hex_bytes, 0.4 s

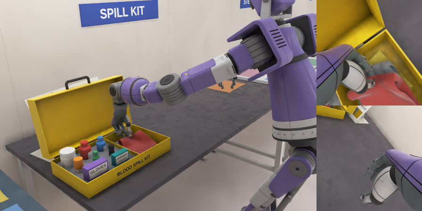R 357 477 1557, -1 100 0, -99 -1 15, 36, tips 15 22 124, 24 72 125, 6 73 125, -10 40 66. L -154 594 1222, 42 83 -37, 62 -56 -55, 3, tips 15 -40 123, 23 -58 124, 6 -58 124, -10 -41 61. Base. Camera 649, -1 35 94, 100 4 0

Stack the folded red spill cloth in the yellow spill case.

800800800800800800A0D80080080080080080080080080080080080080080F7D9800800800BD680084E8047FC7C48097FC7C6808800800827800800800
